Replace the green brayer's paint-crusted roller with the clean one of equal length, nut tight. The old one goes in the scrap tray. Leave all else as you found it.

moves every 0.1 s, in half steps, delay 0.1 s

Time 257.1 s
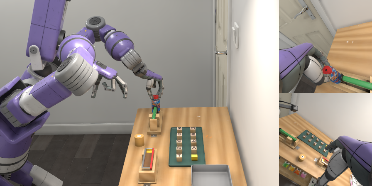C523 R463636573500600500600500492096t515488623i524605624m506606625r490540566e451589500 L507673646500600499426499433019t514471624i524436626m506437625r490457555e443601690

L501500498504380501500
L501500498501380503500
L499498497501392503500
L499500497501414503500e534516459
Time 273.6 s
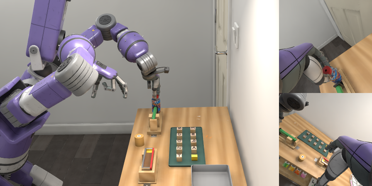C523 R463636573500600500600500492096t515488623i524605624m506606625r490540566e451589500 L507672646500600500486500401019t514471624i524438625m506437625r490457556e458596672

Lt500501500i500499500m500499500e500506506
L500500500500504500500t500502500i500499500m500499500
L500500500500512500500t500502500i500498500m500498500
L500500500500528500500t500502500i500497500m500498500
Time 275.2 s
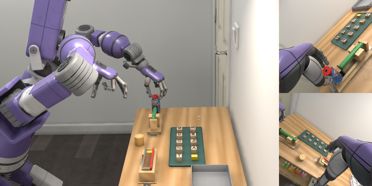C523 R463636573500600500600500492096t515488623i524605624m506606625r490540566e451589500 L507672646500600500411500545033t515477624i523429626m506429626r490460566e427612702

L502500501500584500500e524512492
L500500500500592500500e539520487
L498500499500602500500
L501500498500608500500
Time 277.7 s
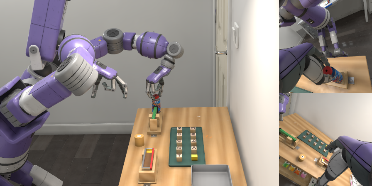C523 R463636573500600500600500492096t515488623i524605624m506606625r490540566e451589500 L507672646500600500589500546021t515473625i524436626m506436626r490460566e463613674

L500500500500484500500i499507498r500500497
L500500500500464500500i499509498m500509497r500500497
L500500500500434500500t501485496r500500497
L500500500500404500500
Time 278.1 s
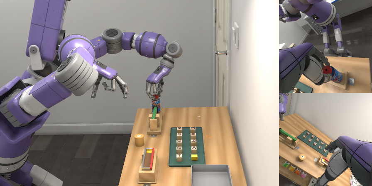C523 R463636573500600500600500492096t515488623i524605624m506606625r490540566e451589500 L507672646500600500580500560019t515471624i524436625m506436625r490460562e462614676

L499500502500388500500r500500497
L499500502500384500500
L500500500501384498500
L500500500499384497500t503484495r500499498
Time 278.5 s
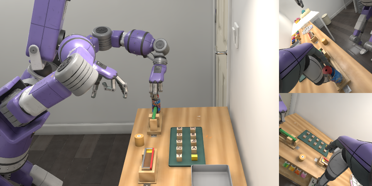C523 R463636573500600500600500492096t515488623i524605624m506606625r490540566e451589500 L507672646499600501514499599019t514471624i524437625m506436625r490460559e449613690

L500500500498392499500
L499500502498400499500
L500500500500408500500t503484495r500499499
L498500499500410500500
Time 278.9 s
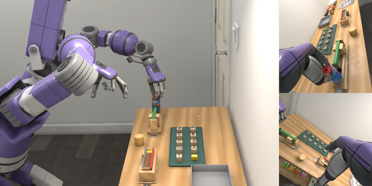C523 R463636573500600500600500492096t515488623i524605624m506606625r490540566e451589500 L507672646500600501444499583019t515471624i524437626m506436625r490459557e433614700

L498500499500416500500
L500500500500416500500r499499499e490494503
L503500499500414500500
L503500499501412498500e524490487
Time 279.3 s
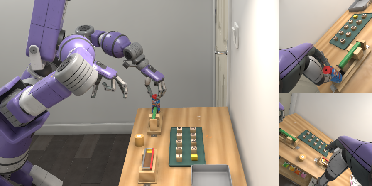C523 R463636573500600500600500492096t515488623i524605624m506606625r490540566e451589500 L507672646499600500407499537019t515471624i524437626m506436625r490457556e427612702

L502500501501404498500
L502500501500396500500
L502500501500386500500e580448438
L502500501500384500500t504484495i498508497
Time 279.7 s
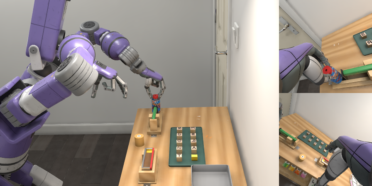C523 R463636573500600500600500492096t515488623i524605624m506606625r490540566e451589500 L507672646500600500404500471019t515471624i524437626m506436625r489457556e434607698

L502500501502382501500e588462415
L502500501502382501500e584482416
L501500498502398501500
L499500497502420501500
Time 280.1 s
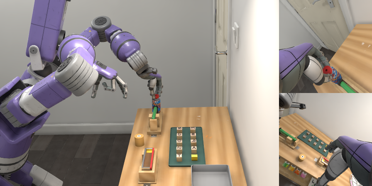C523 R463636572500600500600500492096t515488623i524605624m506606625r490540566e451589500 L507672646501600500455500411019t516471624i524437625m506437625r489457556e451600683

L498500499501450503500
hold
hold
L500500500500500500500t502485496i499507498
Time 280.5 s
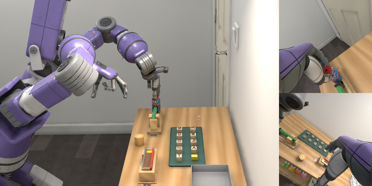C523 R463636573500600500600500492096t515488623i524605624m506606625r490540566e451589500 L507672646500600500483500401019t516471624i524437625m506437625r489457556e458600675

Lt501493499i499503499m500504499
Lt500501500i500499500m500499500
L500500500500504500500i500499500
L500502500500514500500t500501500i500498500m500498500
L500502500500528500500t500502500i500498500m500498500
L500502500500562500500t500504500i500496500m500496500
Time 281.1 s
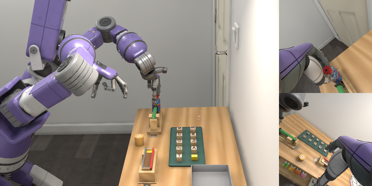C523 R463636573500600500600500492096t515488623i524605624m506606625r490540566e451589500 L507672646500600500477500403023t516473624i524435625m506435626r489457556e457600676

L500500500500594500500t500505500i500495500m500494500r500502504
L499500502498614499500t500503500r500501505e424528585
L500500500498616499500i500497500r501501505
L499500502500620500500r501501506
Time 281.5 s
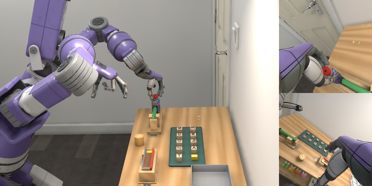C523 R463636573500600500600500492096t515488623i524605624m506606625r490540566e451589500 L507672646500600500422500438033t516478624i524430625m506429626r489458559e447602687

L500498500500614500500
L500500500498610499500r500501504
L500500500498600499500
L499500502498592499500
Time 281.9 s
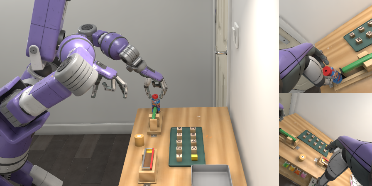C523 R463636573500600500600500492096t515488623i524605624m506606625r490540566e451589500 L507672646500600501401500511034t516478624i524429625m506428626r490460565e431611700

L501500503497590501500r500500501
L501500503500588500500
L502500501500586500500
L502500501500590500500e537512486
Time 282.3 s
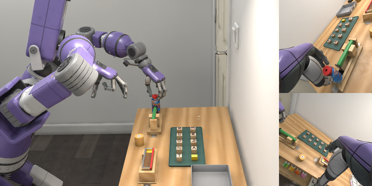C523 R463636573500600500600500492096t515488623i524605624m506606625r490540566e451589500 L507672646500600501426499567034t516478624i524429625m506428626r490460566e428614702

L503498499498594499500
L501500498498604499500
L501498498498614499500e580496450
L499500497500616500500
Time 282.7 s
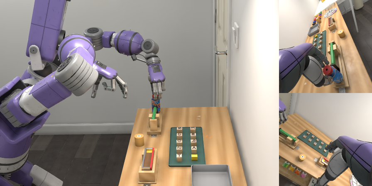C523 R463636573500600500600500492096t515488623i524605624m506606625r490540566e451589500 L507672646500600500486500599034t516478624i524429625m506428626r490460566e437615698

L501502498500618500500
L501500498500620500500
L500500500500610500500
L500500500502590501500
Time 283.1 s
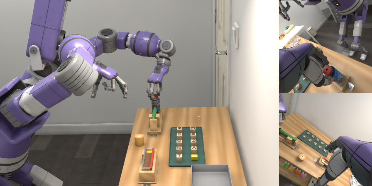C523 R463636573500600500600500492096t515488623i524605624m506606625r490540566e451589500 L507672646500600499563501578034t516478624i524429625m506428626r490460566e455615684

L499500502503564499500
L499500502503534499500
hold
hold
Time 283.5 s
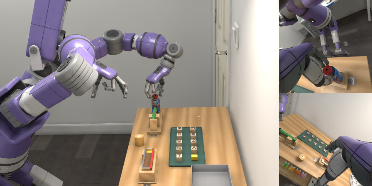C523 R463636573500600500600500492096t515488623i524605624m506606625r490540566e451589500 L507672646500600499588500548034t516478624i524429625m506428626r490460566e463615675

hold
Lt499497500i500504500m500505500
Lt499496500i500505500m500506500
Lt500496500i500505500m500506500
Lt500496500i500506500m500506499
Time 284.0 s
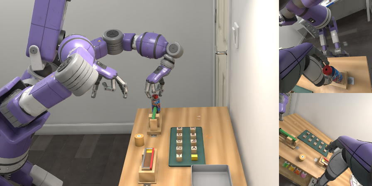C523 R463636573500600500600500492096t515488623i524605624m506606625r490540566e451589500 L507672646500600500588500548028t515476624i524431626m506432626r490460566e463615675

Lt500496500i500505500m500506499
Li500506500m500501500
Lt500498499i499502499m500501499
Lt501491498i499504498m500504498r500500498
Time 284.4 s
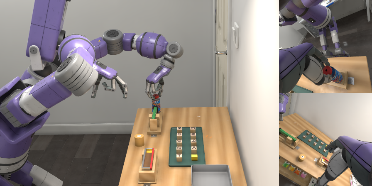C523 R463636573500600500600500492096t515488623i524605624m506606625r490540566e451589500 L507672646500600500588500548022t515473625i524437626m506436626r490460566e463615675

Lt501487497i499505498m500507498r500500497
Lt501488497m500506498
L500500500500494500500i499506499m499506498r500500497
L500500500500478500500r500500497
L500500500500454500500
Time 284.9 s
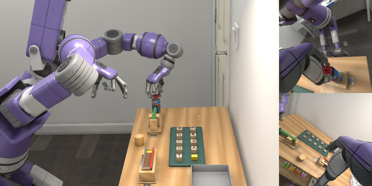C523 R463636573500600500600500492096t515488623i524605624m506606625r490540566e451589500 L507672646500600500587500549020t515472624i524437625m507436625r490460563e463615675

L500500500500422500500r500500497
L500500500500398500500
L500500500500390500500t502487497i499506498m500507498r500499497
L499500502500386500500t502485496i499507498m500508497
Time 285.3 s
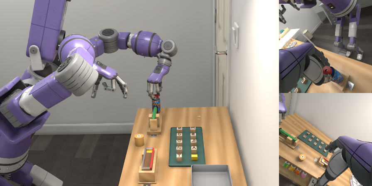C523 R463636573500600500600500492096t515488623i524605624m506606625r490540566e451589500 L507672646500600500554500584020t514472624i524437626m506436625r490460559e455614684

L499500502500388500500t502484495i499508497r500499498
L500500500498388499500m500509496r500499498
L500500500499396497500
L500500500501402498500r500499499
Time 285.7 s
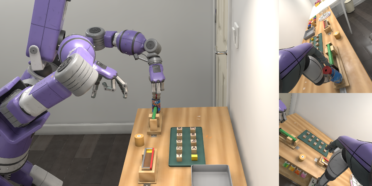C523 R463636573500600500600500492096t515488623i524605624m506606625r490540566e451589500 L507672646499600501477499597019t514472624i524438625m506437625r490458557e438615697

L500500500500406500500
L500500500498410499500
L500500500498412499500
L500500500500414500500
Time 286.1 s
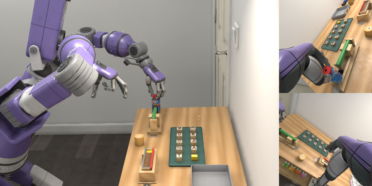C523 R463636573500600500600500492096t515488623i524605624m506606625r490540566e451589500 L507672646500600501422499563019t514472624i524438625m506437625r490457556e428615702

L502500501500410500500
L502500501500406500500e533474480
L502500501500398500500t503483495
L502500501500392500500
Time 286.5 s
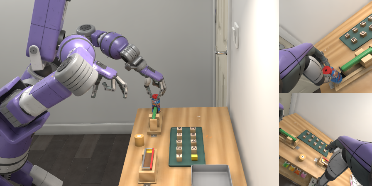C523 R463636573500600500600500492096t515488623i524605624m506606625r490540566e451589500 L507672646499600500400499506019t514472624i524438625m506437625r490457556e430611701

L503500499501388498500
L503500499503384499500e589454420
L503500499502388501500
L500500500499398502500
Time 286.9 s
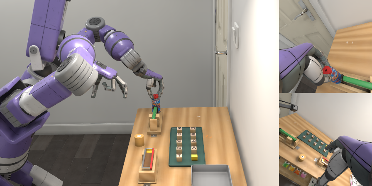C523 R463636573500600500600500492096t515488623i524605624m506606625r490540566e451589500 L507672646501600500424500435019t514472624i524438625m506437625r490457556e445601688

L500498500500418500500
L498500499502444501500
Lt503486497i499506499m499507498
Lt503488497i499504499m500506498r500499500
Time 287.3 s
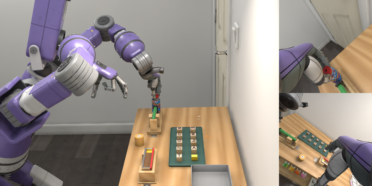C523 R463636573500600500600500492096t515488623i524605624m506606625r490540566e451589500 L507672646501600500473500404019t514472624i524438625m506437625r490457556e456598677

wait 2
Lt501494499i499503499m499503499
Lt499500500i500501500m499500500r500501500
Lt500501500i500499500m500499500
L502500501500502500500t500501500i500498500m500498500
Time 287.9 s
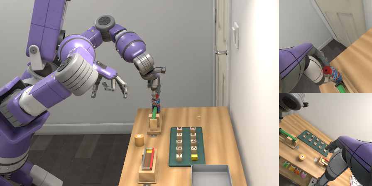C523 R463636573500600500600500492096t515488623i524605624m506606625r490540566e451589500 L507672646500600500475501403021t514473624i524437626m506436626r490457556e456598676

L503500499500512500500t500502500i500498500m500498500
L502502501500528500500t500503500i500497500m500497500
L499502502497560501500t501505500i500493500m500494500r500501504
L499500502497592501500t501503500i500494500r500501505
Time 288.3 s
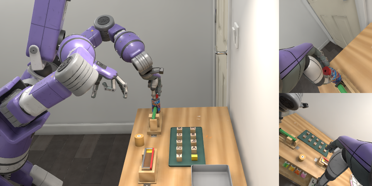C523 R463636572500600500600500492096t515488623i524605624m506606625r490540566e451589500 L507672646500600500462500407027t514476624i524434626m506433626r490457556e455598677

L498498499500608500500r500500506e427530582
L498500499501612498500r500501506
L500502500500612500500r500501505
L500500500498610499500
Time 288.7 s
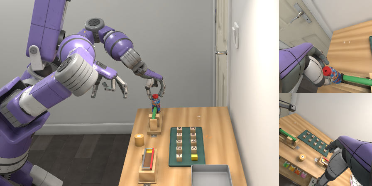C523 R463636573500600500600500492096t515488623i524605624m506606625r490540566e451589500 L507672646500600500410500457034t515478624i524429626m506428626r490459563e442603692

L500500500498606499500
L499500502498596499500r500500501
L501500503500590500500
L502500501500586500500
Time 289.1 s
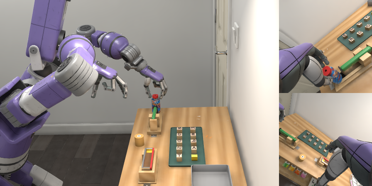C523 R463636573500600500600500492096t515488623i524605624m506606625r490540566e451589500 L507672646500600500404500528034t515478624i524429626m506428626r490459566e429612701

L502500501500584500500
L502500501500586500500
L500498500498588499500e533504486
L500498500498592499500
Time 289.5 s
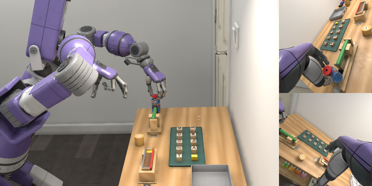C523 R463636573500600500600500492096t515488623i524605624m506606625r490540566e451589500 L507672646500600501436499577034t515478624i524429626m506428626r490459566e429613701

L500500500500602500500
L501500498500608500500
L501500496500614500500
L501500498500614500500
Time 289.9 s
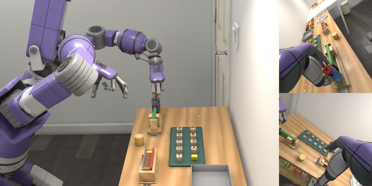C523 R463636573500600500600500492096t515488623i524605624m506606625r490540566e451589500 L507672646500600500502500600034t515478624i524429626m506428626r490459566e441613695

L501500498500614500500
L498500499500604500500
L500500500500584500500
L499500502502556501500
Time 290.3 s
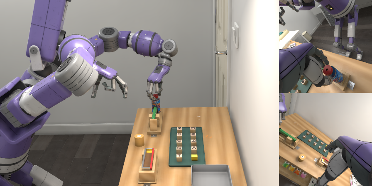C523 R463636573500600500600500492096t515488623i524605624m506606625r490540566e451589500 L507672646500600499570501571034t515478624i524429626m506428626r490459566e457613681

L499502502502526501500
hold
hold
hold
Lt500495500i500506500m500506500
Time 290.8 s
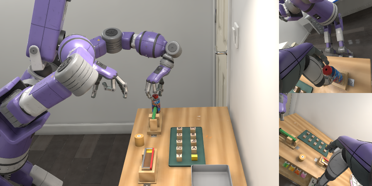C523 R463636573500600500600500492096t515488623i524605624m506606625r490540566e451589500 L507672646500600499581501558034t515478624i524429626m506428626r490459566e461613676

hold
Li500506500m500506500
Lt500496500i500506500m500506500
Lt500497500i499506500m500506500
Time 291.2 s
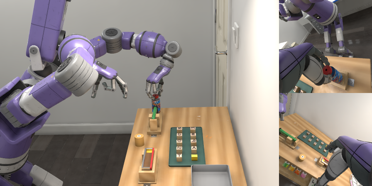C523 R463636573500600500600500492096t515488623i524605624m506606625r490540566e451589500 L507672646500600500581500558024t515473624i524434626m506434626r490459566e461613676

Lt500499500i499501499m500501499
Lt500494499i499503499m500503498r500500499
L502500501t501487497i499506498m500505497r500500497
Lt502483495i499509498m500509497
Li499509497r500500497
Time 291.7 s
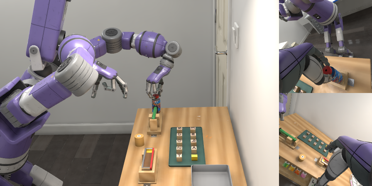C523 R463636573500600500600500492096t515488623i524605624m506606625r490540566e451589500 L507672646500600500581500558020t515472624i524436626m506436625r490459565e461613676

L500500500500492500500t501489497i499507498m500508498r500500497
L500500500500474500500
L500500500501448498500r500500497
L499500502501422498500t501488497r500500497
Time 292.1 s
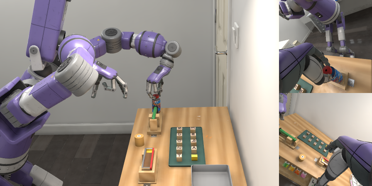C523 R463636573500600500600500492096t515488623i524605624m506606625r490540566e451589500 L507672646500600500577500564019t515472624i524437625m506437626r490459561e460613678

L499500502500404500500t501487496
L499500502499398502500t502485496i499507498m499508497r500499497
L500500500500394500500t502483495i498508498m499509496
L499500502500396500500i498509498
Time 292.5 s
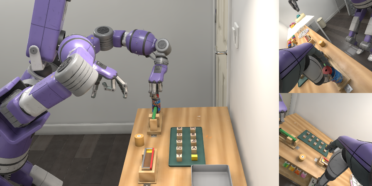C523 R463636573500600500600500492096t515488623i524605624m506606625r490540566e451589500 L507672646500600501525499597019t515472624i524437625m506437626r490459558e449613689

L499500502498398499500r500499499e421512552
L500500500499398497500
L500500500501404498500
L500500500500408500500
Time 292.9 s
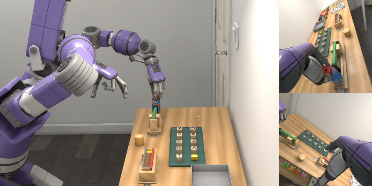C523 R463636573500600500600500492096t515488623i524605624m506606625r490540566e451589500 L507672646500600501455499589019t515471624i524437626m506437626r490458556e433614700

L500500500498412499500
L500500500498414499500
L500500500500416500500
L502500501500412500500
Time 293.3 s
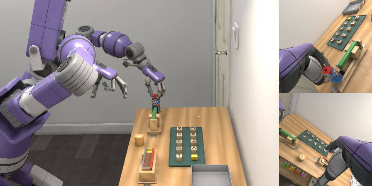C523 R463636573500600500600500492096t515488623i524605624m506606625r490540566e451589500 L507672646500600500412500547019t515471624i524438626m506437626r490458556e427613702

L502500501500404500500
L503500499500398500500e557454459
L503498499500396500500
L503498499501406498500
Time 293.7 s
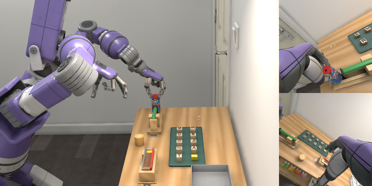C523 R463636573500600500600500492096t515488623i524605624m506606625r490540566e451589500 L507672646499600500401499483019t514472624i524438626m506437626r490458556e434606697

L500498500501428498500
L500498500500448500500
L500496500499458502500
L500494500499460502500
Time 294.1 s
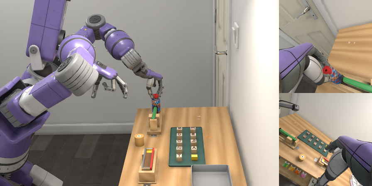C523 R463636573500600500600500492096t515488623i524605624m506606625r490540566e451589500 L507671646501600500424500435019t515472624i524438626m506437625r490458556e445598687

L500492500502460501500
L500494500502466501500
hold
L500498500500494500500
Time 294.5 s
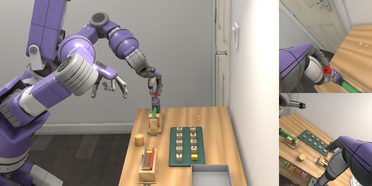C523 R463636573500600500600500492096t515488623i524605624m506606625r490540566e451589500 L507670646500600500444500417019t515472624i524438626m506437625r490458556e450595681

hold
hold
R513508522500492500500t500504501i500493501m500496500 L499478508
R529516544500484500500t500510501i500487501m500490500 L501458522
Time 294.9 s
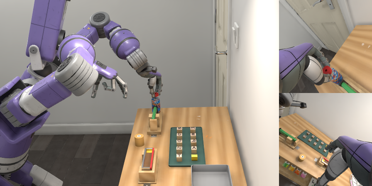C523 R463636573500600500600500492096t515488623i524605624m506606625r490540566e451589500 L507670646500600500446500416019t515472624i524438626m506437625r490458556e450595680

R539522568500478500500t500511501i500486501m500488500 L500456551
R548526579500474500500t500512500i500489500m500488500 L499468578
R553530588500470500500t500512500i500496500m500488500 L496480599e438534565
R554532590501470498500t500506500i500496500m500494500 L496488605e439546563
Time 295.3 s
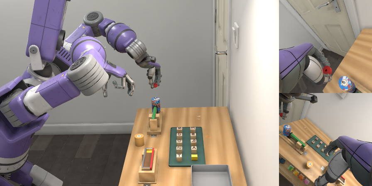C523 R472641587499600499600501508075t515501624i524589626m506593625r490540566e457593508 L507662658500600500446500416019t515472624i524438626m506437625r490458556e443595687

R558532593503468499500t500506500i500496500m500495500 L498492612
R558530593503468499500t500507500i500497500 L499492608
R558532593502468501500t501525497i499489499m500489498r500500498 L497492607
R558532593501468498500t500504500i500498500m500498500r499500500 L498490606
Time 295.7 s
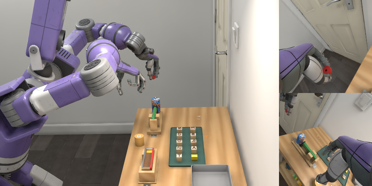C523 R483648606499600500595501530060t515510624i524585626m506586625r490540566e464599521 L506660680500600500446500416019t515472624i524438626m506437625r490458556e430604699

R558532593501468498500t500495500i500501500r500500501 L497492597
R559532594503466499500r500500501 L498492587
R556532591503468499500 L499494572
R556532591503468499500 L498494563
